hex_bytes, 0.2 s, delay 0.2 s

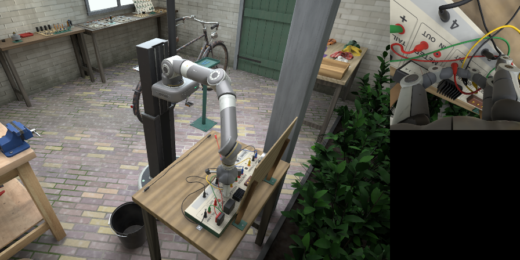R 157 984 836, 0 100 1, 5 -1 100, 6, tips 0 -16 157, 30 103 173, 0 13 160, -30 97 175. Base. Camera 1039, 0 59 81, 100 -1 0

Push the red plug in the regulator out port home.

8867FB717800800800DDE8007C98148008277DF80086C82280084B7C6800800800
